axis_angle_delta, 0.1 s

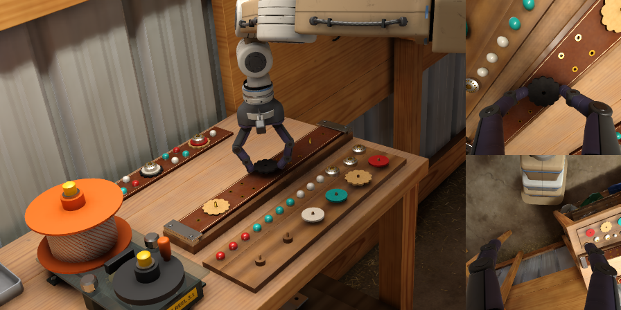R 284 16 303, 0 0 -100, 0 100 0, 126, tips 0 -74 146, 0 74 147. L 428 469 51, -1 0 -100, 36 93 0, 46, tips 0 32 146, 0 -31 146. Base. Camera -618 887 717, 83 -28 -49, -37 -92 -11

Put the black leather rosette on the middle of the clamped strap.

right position: 0.0 0.0 0.0
left position: 0.0 0.0 -0.7; rotation: -0.01 -0.19 -0.98 0.2; gripper: 3.2; thumb: 0.0 -1.0 -0.2; index: 0.0 1.2 -0.3
base: 0.0 0.0 0.0
